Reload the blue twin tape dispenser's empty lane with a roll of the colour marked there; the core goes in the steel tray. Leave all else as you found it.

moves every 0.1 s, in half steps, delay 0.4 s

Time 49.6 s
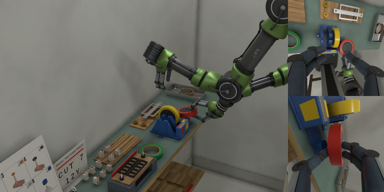C527 R556748695418536545474407527021t500481644i512519647m488519646e677682686 L518700677508596528549472583042t500530645i512471647m488471646e580673610

R493438482457514521500
R493440482457514521500
R489444481457514521500
R484450479457514521500
R478460474457514521500
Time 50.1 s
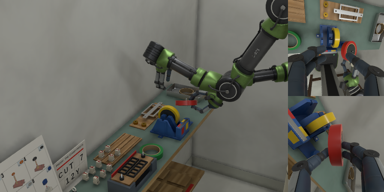C527 R554734692418538543490417555021t500481644i512519647m488519646e682682686 L518700677508596527549472583042t500530645i512471647m488471646e580673610

R469472466455514521500
R463480461455514521500
R461486459455514521500
R461488459457514521500
R461488459457514521500
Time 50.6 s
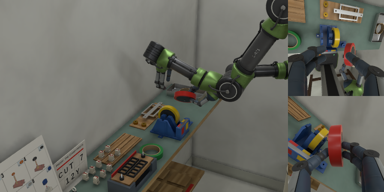C527 R551724688417540539506437578021t500481644i512519647m488519646e684682686 L518700677508596527549472583042t500530645i512471647m488471646e580673610

R459488459457514521500
R457488461455514521500
R450490468457512521500
R438492478459512519500
R435496491465510517500
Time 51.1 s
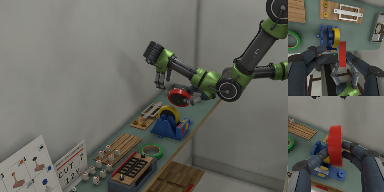C527 R543721680416540535522466591021t500481644i512519647m488519646e679682686 L518700677508596527549472583042t500530645i512471647m488471646e580673610

R440498502473508512500
R456498507483506509500
hold
Rt500512496i500487495m500487495
hold
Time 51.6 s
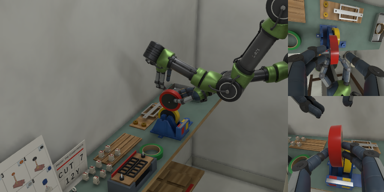C527 R531719674413539531533498594021t500481644i512519647m488519646e670682685 L518700677507596527549472583042t500530645i512471647m488471646e580673610

hold
hold
hold
L502508500t500498500i500502500m500501500
L504518500t500494499i500505499m500504500
